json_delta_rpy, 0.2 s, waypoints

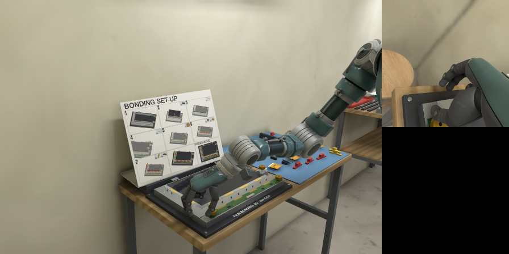R 624 -5 52, 13 1 -99, 99 6 13, 35, tips 19 23 124, 24 73 125, 6 74 125, -10 40 66, -22 39 60. Base. Camera 694 796 565, -5 -95 -30, -100 5 1

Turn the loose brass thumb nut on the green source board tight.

{"arm": {"position": {"x": -2.4, "y": -14.3, "z": -0.7}, "rotation": {"roll": -0.1, "pitch": 0.1, "yaw": 0.1}, "grip": 0.38, "thumb": {"thumb_x": -7.0, "thumb_y": -1.0, "thumb_z": 0.0}, "index": {"index_x": 0.0, "index_y": 0.1, "index_z": 0.0}, "middle": {"middle_x": 0.0, "middle_y": 0.8, "middle_z": -0.3}, "ring": {"ring_x": 0.0, "ring_y": 0.0, "ring_z": 0.2}, "little": {"little_x": 0.2, "little_y": 0.0, "little_z": 0.0}}}
